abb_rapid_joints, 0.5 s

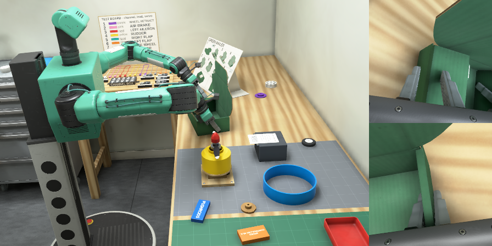R joints 96 17 -112 99 -122 66 -89, 644 -5 24, 52 3 -85, 6 -100 0, 12. L joints 83 63 -90 114 67 -47 71, 630 244 92, 56 -36 -75, 6 -89 46, 33. Torso joints 606. Base. Camera 346 -1496 809, 9 89 -44, 99 -13 -7
T_ROB_R: MoveAbsJ [95.6,16.8,-112.4,99.0,-122.2,65.6,-89.0], vmax, fine, tool0;
T_ROB_R: g_MoveTo 11.5;
T_ROB_L: MoveAbsJ [82.8,62.6,-90.0,114.4,66.8,-47.2,71.1], vmax, fine, tool0;
T_ROB_L: g_MoveTo 33.2;
Set_torso [606.4];
Set_base [0.0,0.0,0.0];

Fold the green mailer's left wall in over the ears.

T_ROB_R: MoveAbsJ [94.9,16.3,-113.2,98.7,-124.3,65.5,-87.5], vmax, fine, tool0;
T_ROB_L: MoveAbsJ [83.1,56.5,-91.2,115.0,57.9,-56.1,77.3], vmax, fine, tool0;
T_ROB_L: g_MoveTo 42.2;
Set_torso [605.6];
Set_base [-0.1,0.0,0.0];
